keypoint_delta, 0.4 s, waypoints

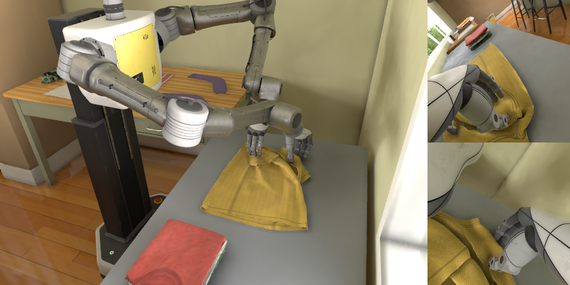R 257 675 975, -1 100 -1, 67 1 74, 35, tips 14 25 135, 25 76 135, 6 76 135, -11 76 131. L 119 672 1030, -1 100 -2, 43 2 90, 34, tips 14 -25 134, 24 -76 135, 6 -76 135, -11 -77 131. Base. Camera 700, -3 53 85, 100 5 0

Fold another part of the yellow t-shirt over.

R500508500497500497503500503t500500500i500499499m500500500r500500500 L500510500498500496502500504t500500500i500500500m500499500r500500500 B500500500
